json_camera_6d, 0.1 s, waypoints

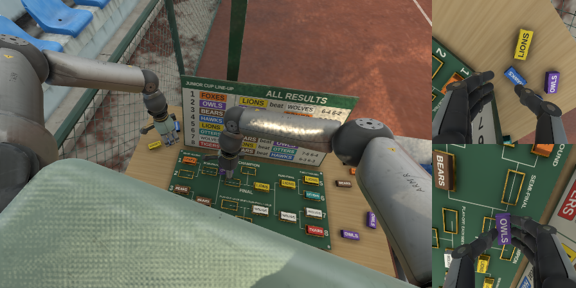R 45 104 771, 0 50 87, -13 -86 49, 20, tips 0 -19 145, 23 19 147, 0 19 146, -23 18 146. L -214 -32 848, 0 50 86, -50 -75 43, 36, tips 0 28 145, 23 -26 147, 0 -26 147, -23 -26 147. Base. Head 20 60. Camera 797, 0 -49 -87
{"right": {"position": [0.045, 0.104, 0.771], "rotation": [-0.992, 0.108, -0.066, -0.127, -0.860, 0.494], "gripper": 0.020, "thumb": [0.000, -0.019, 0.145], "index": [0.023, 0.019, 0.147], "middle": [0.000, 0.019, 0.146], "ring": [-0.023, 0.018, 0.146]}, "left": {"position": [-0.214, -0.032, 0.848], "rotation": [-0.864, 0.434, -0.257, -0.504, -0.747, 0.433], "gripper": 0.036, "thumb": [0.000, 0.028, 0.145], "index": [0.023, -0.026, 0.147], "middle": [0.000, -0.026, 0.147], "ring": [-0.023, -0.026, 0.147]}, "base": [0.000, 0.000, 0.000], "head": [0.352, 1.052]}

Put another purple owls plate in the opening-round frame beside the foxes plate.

{"right": {"position": [-0.027, 0.098, 0.791], "rotation": [-0.986, -0.146, 0.078, 0.165, -0.853, 0.494], "gripper": 0.006, "thumb": [0.000, 0.002, 0.135], "index": [0.023, 0.007, 0.142], "middle": [0.000, 0.007, 0.142], "ring": [-0.023, 0.005, 0.142]}, "left": {"position": [-0.265, -0.119, 0.911], "rotation": [-0.768, 0.556, -0.320, -0.641, -0.669, 0.376], "gripper": 0.037, "thumb": [0.000, 0.028, 0.145], "index": [0.023, -0.027, 0.147], "middle": [0.000, -0.026, 0.147], "ring": [-0.023, -0.026, 0.147]}, "base": [0.000, 0.000, 0.001], "head": [0.350, 1.050]}
